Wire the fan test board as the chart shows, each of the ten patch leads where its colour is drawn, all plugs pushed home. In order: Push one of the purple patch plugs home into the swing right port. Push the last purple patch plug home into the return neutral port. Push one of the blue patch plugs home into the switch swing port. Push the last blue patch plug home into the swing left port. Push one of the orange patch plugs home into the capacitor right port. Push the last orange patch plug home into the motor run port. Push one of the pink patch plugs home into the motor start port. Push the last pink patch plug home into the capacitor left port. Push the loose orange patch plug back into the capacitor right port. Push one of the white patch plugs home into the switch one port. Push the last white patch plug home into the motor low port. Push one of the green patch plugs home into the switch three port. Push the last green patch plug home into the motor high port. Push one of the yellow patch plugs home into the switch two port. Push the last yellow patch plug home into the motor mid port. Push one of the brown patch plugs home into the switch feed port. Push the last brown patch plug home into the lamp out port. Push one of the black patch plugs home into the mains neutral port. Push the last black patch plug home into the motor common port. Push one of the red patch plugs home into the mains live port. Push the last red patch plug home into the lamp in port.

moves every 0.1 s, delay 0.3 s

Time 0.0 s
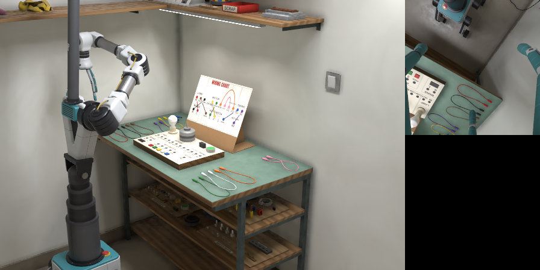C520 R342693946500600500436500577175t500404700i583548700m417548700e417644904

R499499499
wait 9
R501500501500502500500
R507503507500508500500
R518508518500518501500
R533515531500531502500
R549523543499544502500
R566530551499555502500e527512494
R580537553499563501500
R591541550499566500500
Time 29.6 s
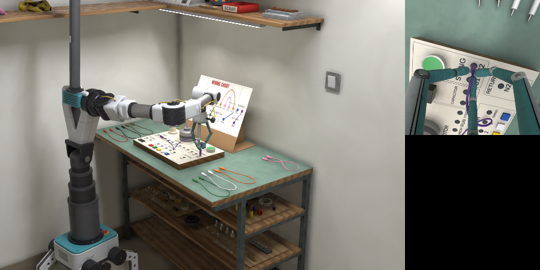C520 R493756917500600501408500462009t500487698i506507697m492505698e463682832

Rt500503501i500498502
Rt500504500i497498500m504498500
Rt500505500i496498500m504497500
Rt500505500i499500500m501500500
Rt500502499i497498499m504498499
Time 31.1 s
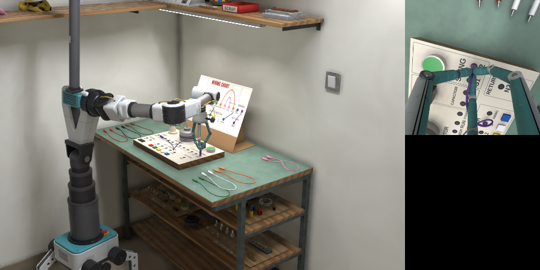C520 R493757917501600501408501462001t500493699i507504699m495503699e463682833

hold
R501512498
hold
hold
R501510498t500508498i488493497m511494497
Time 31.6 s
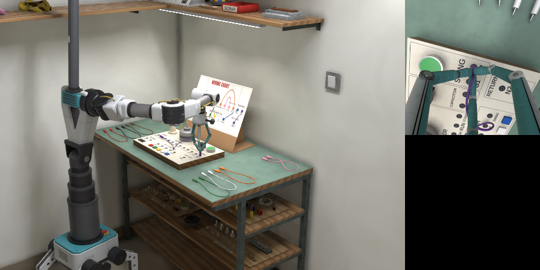C520 R493759917501600501408501462001t500493699i508504698m495503698e463682833

R501508498t500507498i489494497m510494497
R501505498
R500501498t500506498i490494497m509494497
R500496498t500501499i495497499m504497499
R500491499t500492500i504502500m494503500
R500485499t500486500i510505500m488506500
R499478500t500487501i512506500m488506500
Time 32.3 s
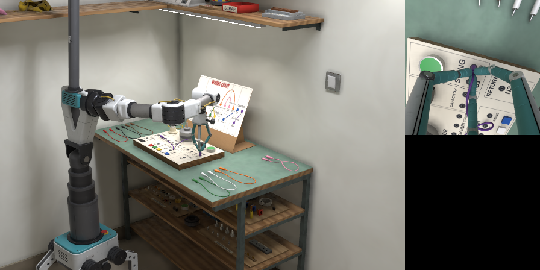C520 R493759917500600500408500462002t500494699i508505699m495504699e463682833

R497471500i507504501
R496465502t500502500i499499500m501500500
R492463507500499500500t500504499i494496499m507496499
R488464513500498500500t500501500i499499500m502499500e503486509
R482470521500493500500t500501500i498499500m501499500
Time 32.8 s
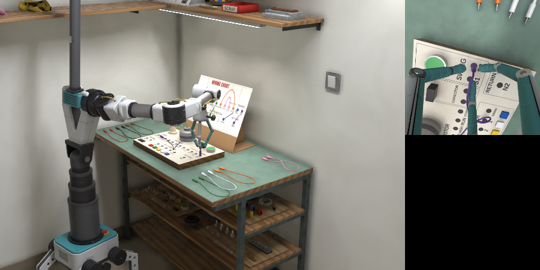C520 R494753917500600500408500462029t500479699i518511699m481510699e463681833

R478477527499486500500t500505499i494497498m505497498
R473486532499477500500t500501500i499500500m502499500
R472493535499469500500t500499501i502501501m498501501
R472497534500461500500
R473498532500455500500e508490523
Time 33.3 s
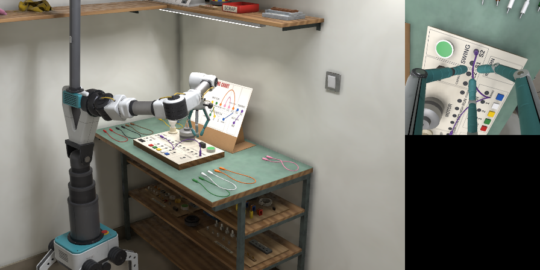C520 R489739923500600500411501455018t500484699i513507699m487507699e465676837

R474499531501452500500i501501500e506488522
R475499530501451501500
R476499530500451500500
R476499529500451500500
R475499530500451500500
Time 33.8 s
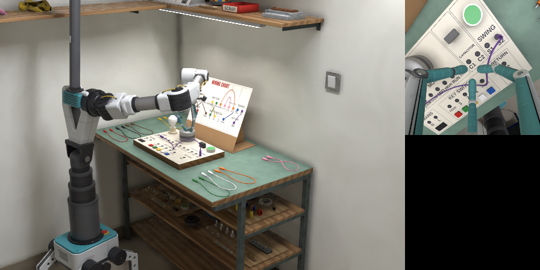C520 R478737937501600500449500414022t500483700i515508699m485508700e469669849

R475499530500451500500
R475499530500451500500e505495528
R476499530500451500500e503492529
R475499529500451500500
R475498530500451500500
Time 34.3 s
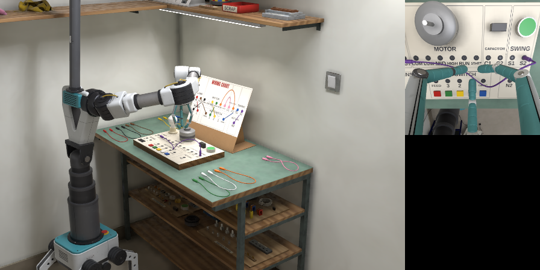C520 R467738950500600500520500402022t500483700i515509699m485508700e471666861

R475499530500451501500
R476499530500451501500
R476499529500451500500e501500530
R476499529501451500500e499498531
R476500529501451500500
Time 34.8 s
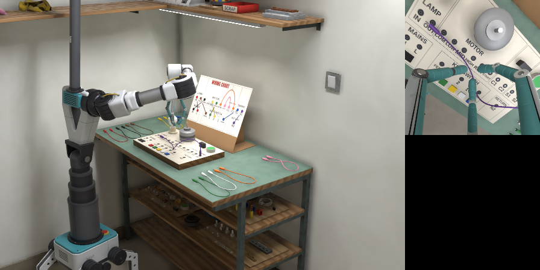C520 R457737963501600499580499440022t500483700i515509699m485508700e473663876

R476502529500451500500
R477508529500455500500
R477515527500460500500
R479519524501468500500
R482521521501475500500e498508522
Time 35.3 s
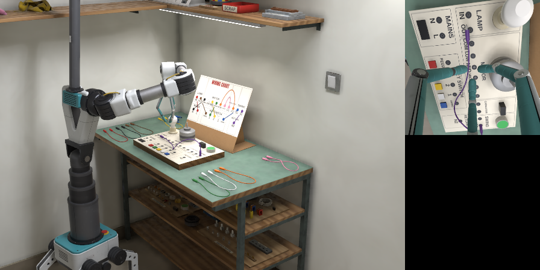C520 R447738975500600500600500509022t500483700i515509699m485508700e472662890

R486519516500485500500e498506519
R489516512500492500500
R493510507
hold
hold
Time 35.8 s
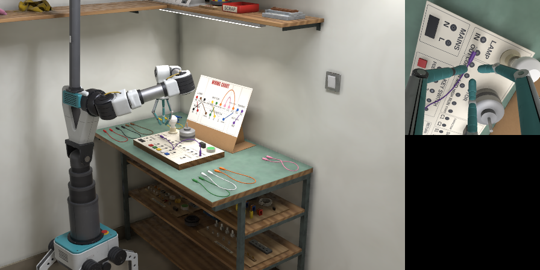C520 R439746986500600500585500553022t500483700i515509699m485508700e471665903

hold
hold
R498506499500499500500
R498515499
R497527498500498500500
R497534498500498500500
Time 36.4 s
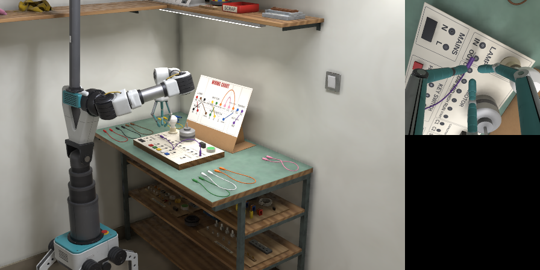C520 R438749987500600500584500555022t500483700i515509699m485508700e471666905

R497535498
R498530499
R498520500
R498512500
hold
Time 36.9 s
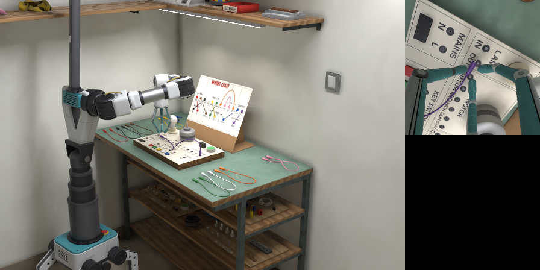C520 R438760987500600500582500557022t500483700i515509699m485508700e472672906

hold
hold
hold
R499500500
Rt500503500i498499500m502499500
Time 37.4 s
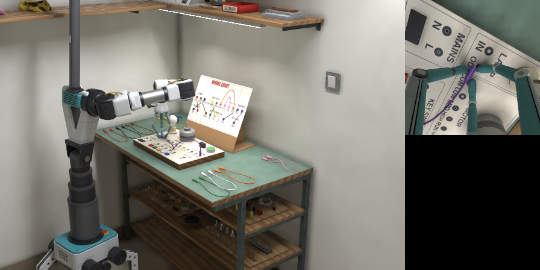C520 R437765987500600500582500557022t500483700i515509699m485508699e472675907

R499501500t500505500i496498500m504498500
hold
Rt500506500i496497500m505497500
Rt500501500i500499500
Rt500501499m506497499
Rt500506498i496497498m505497498
Rt500509497i491495497m508496497
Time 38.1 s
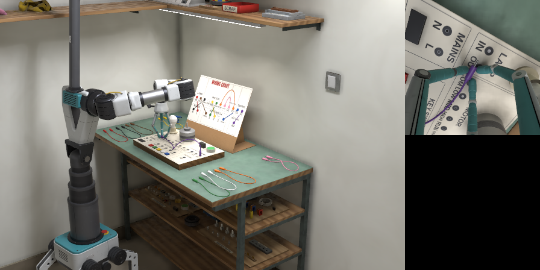C520 R437765987500600500582500557018t500485700i512508700m486508700e472675907

hold
Ri494495498
Rm504495498
hold
hold
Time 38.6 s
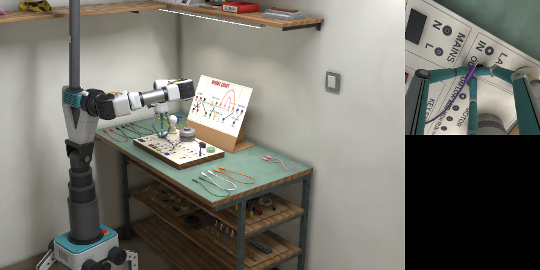C520 R437765986500600500582500557012t500487699i508507699m490508699e472675907

R498499501t500510497i492492496m508493497
R499497500t500511497i491492496m509493496
R499491497
R500483492i493492497m506493497
R502475483i493492496m506493497e503487478
R505470474
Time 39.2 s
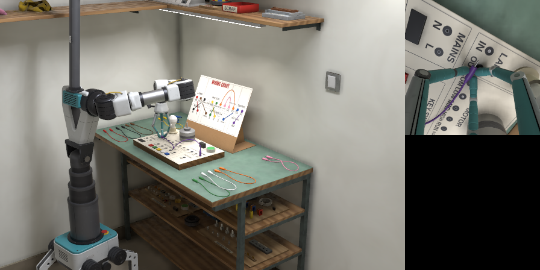C520 R437765987500600500582500557009t500487699i507507698m493507698e472675907

R508470461
R510472451
R513479440
R514486434
R515493429e497510422
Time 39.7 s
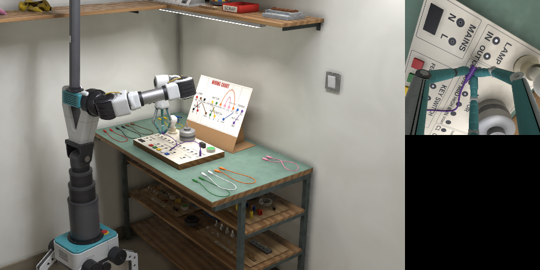C520 R439756979500600500582500557008t500487699i506507698m494507697e473670897

R515497427e492514418
R515499426e485517417
R514499426
R515499427
R515499427
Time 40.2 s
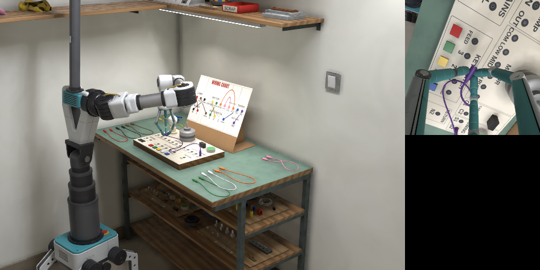C520 R447750947500600501582500557007t500487699i505506698m494507697e472674859

R515499428
R514499431
R512499439
R510499449
R507499462
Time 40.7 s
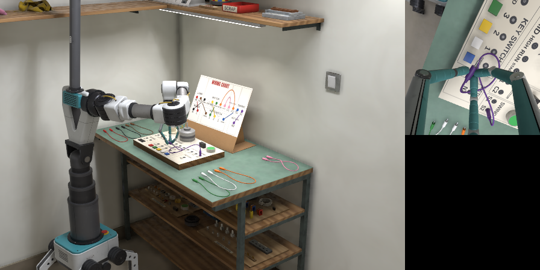C520 R454750919500600501582500557007t500487699i505506698m494507697e462684830

R505499474
R502499486
hold
hold
hold
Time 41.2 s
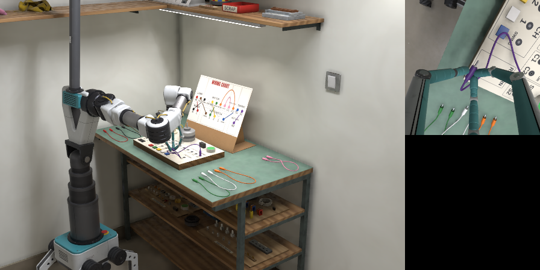C520 R458751898500600501582500557007t500487699i505506697m494507697e446695811

hold
hold
hold
R499498501
hold
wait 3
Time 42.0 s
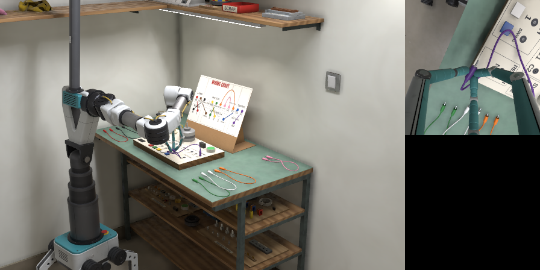C520 R459750896500600500582500557007t500487699i505506697m494507697e445695810

R498499502500499499500 B500499499
R497499504 B501499497
R496499507500498500500 B501498494
R496499510500498500500 B501497491
R494498512500497500500 B502495489
R493498515500497500500 B503494487
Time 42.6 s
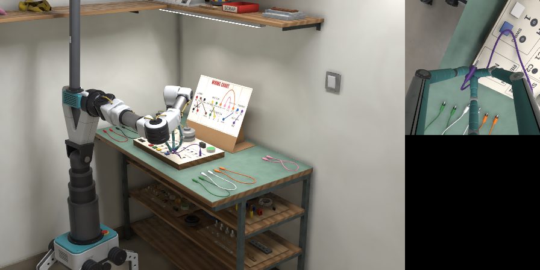C520 R459750896501600500582500557007t500487699i505506697m494507697e446695810

R493499518500497500500 B503494485
R492499521500496500500 B502493483
R490499522501495500500 B503492481
R489498524501495500500 B503492479
R490499526501495500500 B504492478
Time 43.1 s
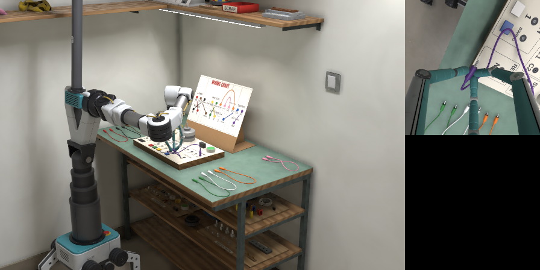C520 R459750896500600500582500557007t500487699i505506697m494507697e449692809

R489498528500495500500 B504491477
R488499530500494500500 B504490476
R488499530500494500500e522486525 B504490476
R488499530500494500500e521485525 B504490476
R488498530500494500500 B504490475
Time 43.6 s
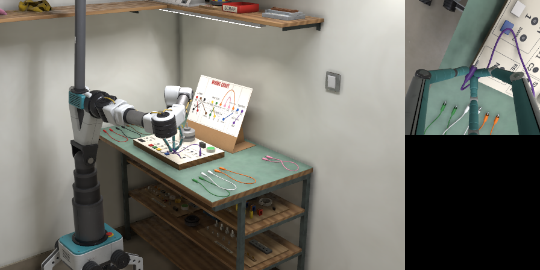C520 R459750896500600500582500557007t500487699i505506697m494507697e454687808

R488499531500494500500 B504490475
R488499530501494500500 B504490476
R488499529501494500500 B504491477
R488499527501494500500 B504491478
R489498526500495500500 B504492479
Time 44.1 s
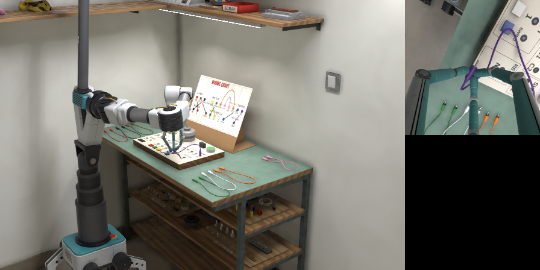C520 R459750896500600500582500557007t500487699i505506697m494507697e461681808

R490498525500495500500 B503492480
R491499523500496500500 B503493482
R491499521500496500500 B503493484
R492499518500497500500 B502494486
R493499515500497500500 B502495488
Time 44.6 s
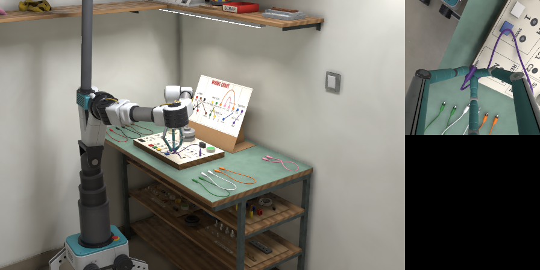C520 R459750896500600500582500558007t500487699i505506697m494507697e466677808

R494498512 B501497490
R495498510500498500500 B501498493
R497499507 B501498496
R497499504
hold
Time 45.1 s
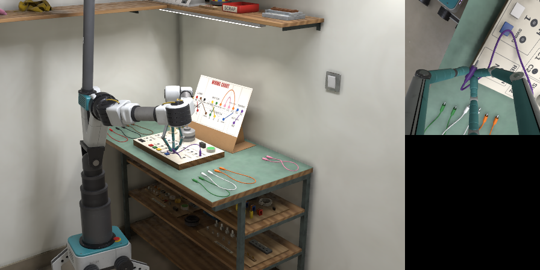C520 R459750896500600500582500557007t500487699i505506697m494507697e469675809

hold
hold
R499499502500505500500
R500499504500512500500
R501499507501523499500
